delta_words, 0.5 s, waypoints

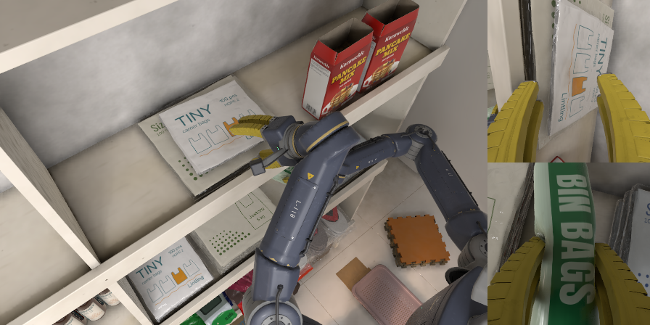R 196 1226 780, -41 82 40, 70 0 72, 51. L 15 690 530, -59 66 48, -51 -75 42, 71. Camera 1352, 1 82 57, 100 -1 0

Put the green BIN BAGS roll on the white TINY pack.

R right 17 up 76 near 81 tipaway 1 ccw 3 tipleft 1 close 2 L right 39 up 5 near 87 tipaway 1 cw 7 tipleft 1 open 3
